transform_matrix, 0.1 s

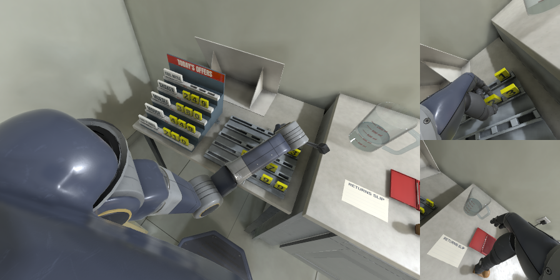R 516 -339 1119, 0 0 -100, 100 0 0, 96, tips 15 -12 123, 21 106 124, 4 106 125, -13 107 122, -28 104 102. L 584 -5 858, 3 0 -100, -99 -10 -3, 11, tips 15 -29 125, 15 -65 126, 6 -44 74, -10 -40 66, -21 -39 59. Base. Head 32 56. Camera 94 36 1470, 48 30 -83, 53 -85 0
right matrix: -0.001 1.000 -0.002 0.516 1.000 0.001 0.003 -0.339 0.003 -0.002 -1.000 1.119; gripper: 0.096; thumb: 0.015 -0.012 0.123; index: 0.021 0.106 0.124; middle: 0.004 0.106 0.125; ring: -0.013 0.107 0.122; little: -0.028 0.104 0.102
left matrix: 0.102 -0.994 0.031 0.584 -0.995 -0.102 0.002 -0.005 0.001 -0.031 -1.000 0.858; gripper: 0.011; thumb: 0.015 -0.029 0.125; index: 0.015 -0.065 0.126; middle: 0.006 -0.044 0.074; ring: -0.010 -0.040 0.066; little: -0.021 -0.039 0.059
base: 0.000 0.000 0.000
head: 0.561 0.970

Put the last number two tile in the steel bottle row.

right matrix: 0.000 1.000 -0.001 0.516 1.000 0.000 0.002 -0.339 0.002 -0.001 -1.000 1.119
left matrix: 0.101 -0.994 0.033 0.584 -0.995 -0.101 0.001 -0.005 0.003 -0.033 -0.999 0.852; thumb: 0.015 -0.028 0.124; ring: -0.010 -0.040 0.065
base: 0.000 0.000 -0.001
head: 0.559 0.970
